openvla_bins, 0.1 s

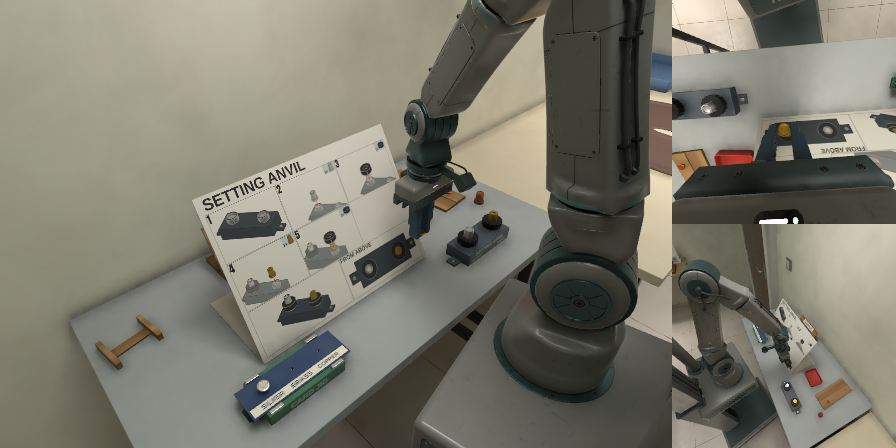R 161 9 871, 3 81 59, -75 41 -52, 18. Base. Camera 647, -2 -81 -59

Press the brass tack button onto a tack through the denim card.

117 140 117 128 128 128 1 128 128 128
